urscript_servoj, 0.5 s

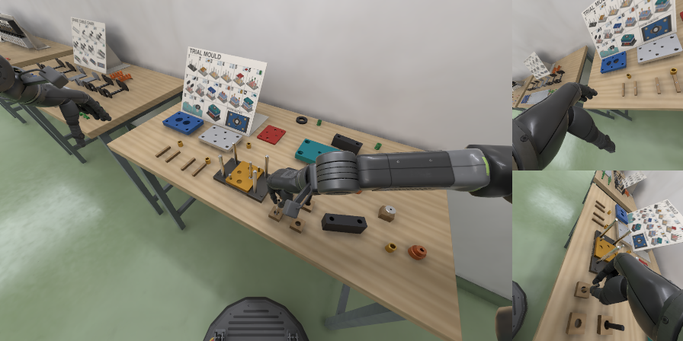R joints 93 45 -102 129 55 -55 52, 380 -61 76, 1 0 -100, 72 70 0, 0, tips 15 37 124, 16 55 125, 6 44 69, -10 40 61, -21 39 56. L joints 88 72 -67 92 77 -75 19, 518 440 224, 0 0 -100, -100 -1 0, 96, tips 15 12 123, 21 -106 124, 4 -106 125, -13 -107 122, -28 -104 102. Torso joints 298. Base. Head 0 46. Camera 90 2 528, 67 0 -74, 0 -100 0
servoj([1.6302, 0.7867, -1.7718, 2.2594, 0.9599, -0.9622, 0.9026]) # right
rq_move(255) # right
set_thumb([0.015, 0.037, 0.124]) # right
set_index([0.016, 0.055, 0.125]) # right
set_middle([0.006, 0.044, 0.069]) # right
set_ring([-0.010, 0.040, 0.061]) # right
set_little([-0.021, 0.039, 0.056]) # right
servoj([1.5407, 1.2629, -1.1628, 1.6112, 1.3462, -1.3071, 0.3377]) # left
rq_move(0) # left
set_thumb([0.015, 0.012, 0.123]) # left
set_index([0.021, -0.106, 0.124]) # left
set_middle([0.004, -0.106, 0.125]) # left
set_ring([-0.013, -0.107, 0.122]) # left
set_little([-0.028, -0.104, 0.102]) # left
set_torso([0.298])
set_base([0.000, 0.000, 0.0000])
set_head([-0.0013, 0.7980])

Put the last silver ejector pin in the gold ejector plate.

servoj([1.6731, 0.7929, -1.7464, 2.2689, 1.0281, -0.9819, 0.8838]) # right
set_thumb([0.016, 0.042, 0.123]) # right
set_index([0.017, 0.050, 0.124]) # right
set_middle([0.006, 0.044, 0.067]) # right
set_ring([-0.010, 0.041, 0.059]) # right
set_little([-0.021, 0.040, 0.054]) # right
set_base([0.000, 0.000, 0.0001])
